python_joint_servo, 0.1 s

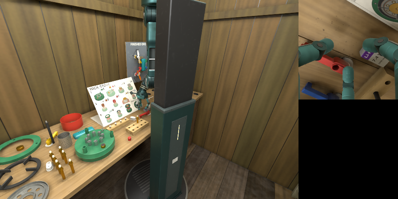R joints 28 -11 97 31 -108 51, 279 -43 840, 7 -2 -100, 23 -97 4, 48, tips 0 -33 153, 28 16 153, -28 16 153. Torso joints 835. Base. Camera -583 489 1352, 75 -53 -40, -57 -82 1
arm.servo_j([0.490, -0.197, 1.693, 0.543, -1.887, 0.895])
arm.gripper.move(0.048)
arm.move_thumb(0.000, -0.033, 0.153)
arm.move_index(0.028, 0.016, 0.153)
arm.move_middle(-0.028, 0.016, 0.153)
torso.move(0.835)
base.move(0.000, 0.000, 0.000)

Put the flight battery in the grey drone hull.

arm.gripper.move(0.049)
arm.move_index(0.029, 0.016, 0.153)
arm.move_middle(-0.029, 0.016, 0.153)
